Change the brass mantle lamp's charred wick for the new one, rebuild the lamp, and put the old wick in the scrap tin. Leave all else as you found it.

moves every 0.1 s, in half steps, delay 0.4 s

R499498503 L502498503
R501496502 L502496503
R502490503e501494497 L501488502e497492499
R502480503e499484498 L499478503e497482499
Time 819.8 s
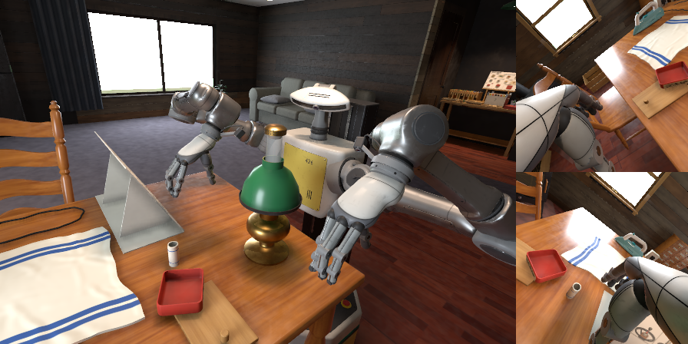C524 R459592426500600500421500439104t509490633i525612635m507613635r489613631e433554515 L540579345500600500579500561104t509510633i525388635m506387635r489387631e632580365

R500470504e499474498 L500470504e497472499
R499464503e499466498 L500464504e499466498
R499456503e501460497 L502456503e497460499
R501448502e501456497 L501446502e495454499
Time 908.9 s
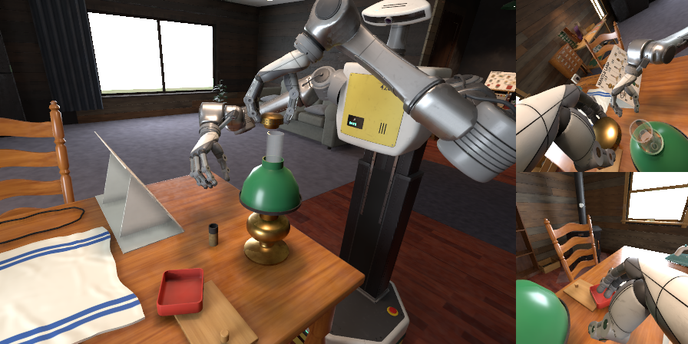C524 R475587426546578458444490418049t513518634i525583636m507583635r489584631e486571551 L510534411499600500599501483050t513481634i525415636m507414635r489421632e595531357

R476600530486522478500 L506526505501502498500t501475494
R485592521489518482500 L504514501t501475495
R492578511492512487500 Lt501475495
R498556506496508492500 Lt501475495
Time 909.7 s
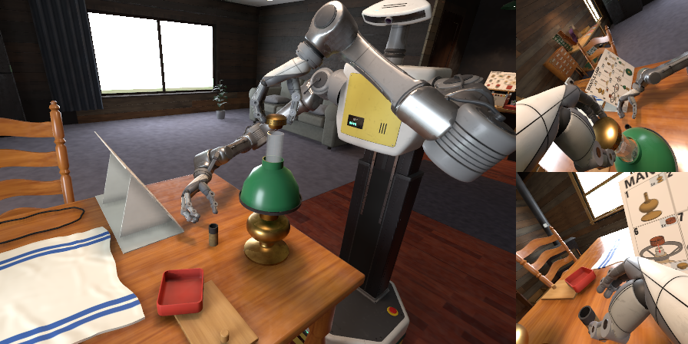C524 R464622437553551433422499438049t513518634i525583636m507583635r489584631e504592562 L513539422500600500598500480050t513481634i525415636m507414635r489421632e590532360

R503498500 Lt501475495
Lt501475495
Lt501475494
R504496498 L506498499t501475494
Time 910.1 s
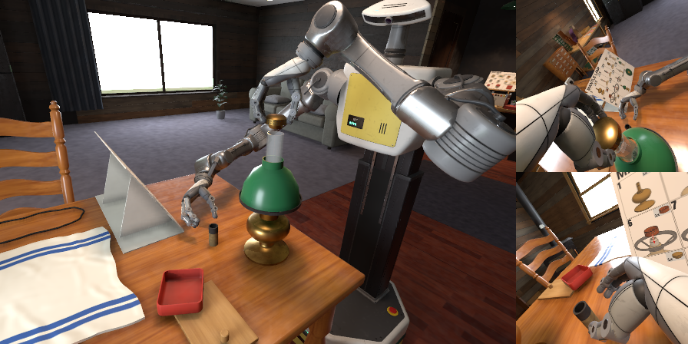C524 R463625438553550431421500439049t513518634i525583636m507583635r489584631e506593562 L513538422500600500598500480050t513481634i525415636m507414635r489421632e590532360

R505496496 Lt501475494
Lt501475495
Lt501475495
Lt501475495
Lt501475494
L504500498502500501500t501475494
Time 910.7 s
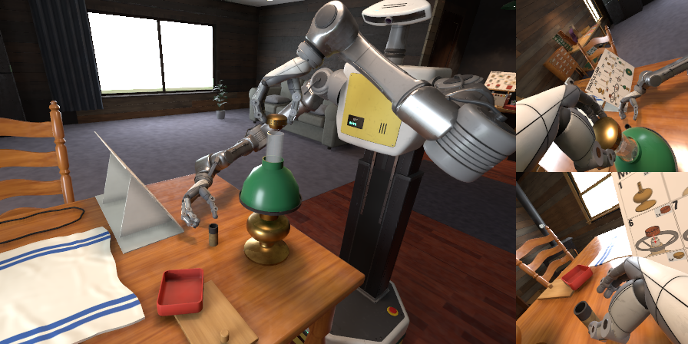C524 R464625437553550431421500439049t513518634i525583636m507583635r489584631e506594562 L513538422500600500598500480050t513481634i525415636m507414635r489421632e590532360

L505502496503500500500t501475494
L505506496t501475495
L506510499t501475495
L504510501500506500500t501475495
L502510501500514500500t501475494
L503508500502518501500t501475494
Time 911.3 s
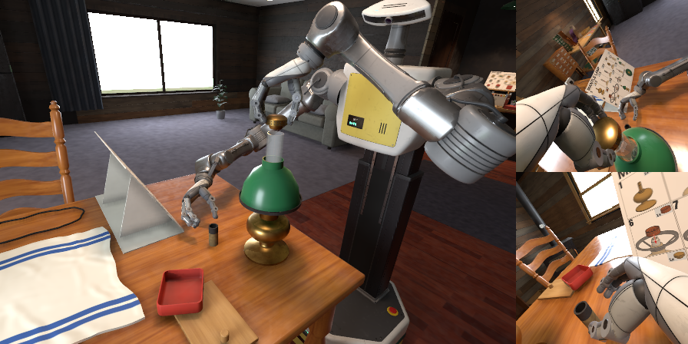C524 R464625437553550431421500439049t513518634i525583636m507583635r489584631e506594561 L514539422500600501598500480050t513481634i525415636m507414635r489421632e591533360

L503510500502518501500t501475494
L503510500500518500500t501475495
L503510500500516500500t501475495
L503508500500510500500t501475495
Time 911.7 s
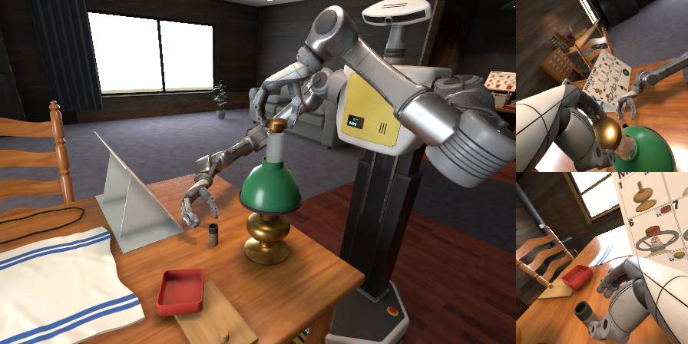C524 R464625437553550431421500439049t513518634i525583636m507583635r489584631e506594561 L514541422501600501597500476050t513481634i525415636m507415635r489421632e592534359

L504510501t501475495
Lt501475494
Lt501475494
Lt501475494
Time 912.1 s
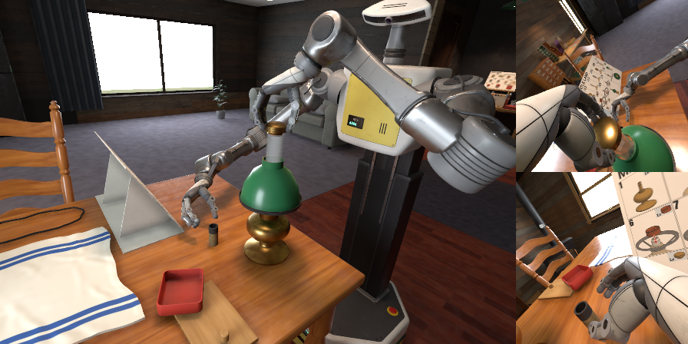C524 R464625437553550431421500439049t513518634i525583636m507583635r489584631e506594561 L514544422500600501593500464050t513481634i525415636m507414635r489421632e593537359

Lt501475495
R503500500t500501500i500498500m500498500r500499500 Lt501480496i499513498m500508499
R508504496i500499500m500499500r500496500 L503500500500502500500t500492499i499505499m500503499
R514510491t500508499i500495499m500498499 Lt500501500i500499500m500499500
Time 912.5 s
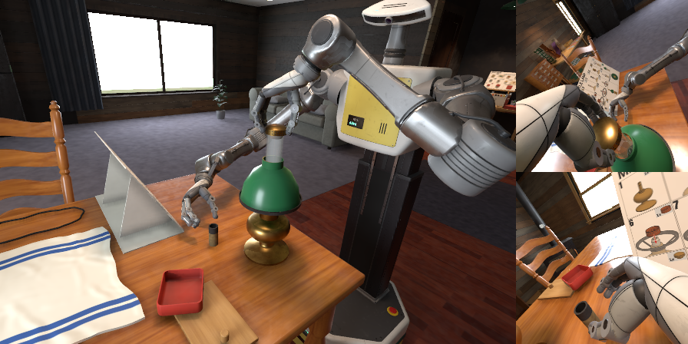C524 R464625437553550431421500439049t513518634i525583636m507583635r489584631e506594561 L514545422501600501593500462050t513481634i525415636m507414635r489421632e593538359

R519514481t500501500i500498500m500499500r500499500 Lr500499500
R519514477t500501500i500499500r500499500 Li500499500m500499500r500498500
R520514475t500509499i499494500m500496500 Lt500500499i500499500m500499500
R520514475499500502500t500499500i500499500m500499500 L503496500t500501500i500498500m500498500r500497500
R519512477t500498501m500499500 L503484500t499507500i500494500m500495500r500493500
